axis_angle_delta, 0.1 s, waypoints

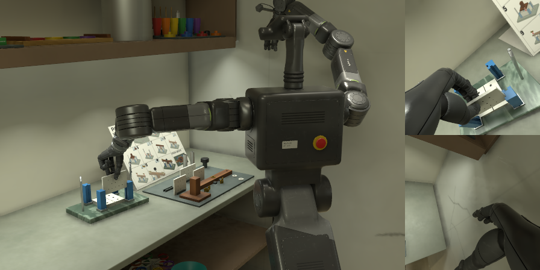R 564 -114 1408, 0 0 -100, 100 0 0, 96, tips 15 -12 123, 21 106 124, 4 106 125, -13 107 122, -28 104 102. L 261 594 962, 2 1 -100, -78 -63 -2, 1, tips 15 -38 124, 23 -53 125, 6 -54 125, -10 -43 56, -22 -42 51. Base. Camera -1399 559 1515, 96 -18 -24, -18 -98 -1

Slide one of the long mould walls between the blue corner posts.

right position: 0.0 0.0 0.0; rotation: -0.62 0.64 -0.45 0.2
left position: 0.0 0.0 -3.2; rotation: -0.01 0.85 -0.52 0.8; gripper: 0.0; thumb: 0.2 -1.8 -0.7; index: -0.2 1.0 -0.4; middle: 0.0 0.8 -0.4; ring: 0.0 0.0 -0.1; little: 0.1 0.1 0.1
base: 0.0 0.0 0.0
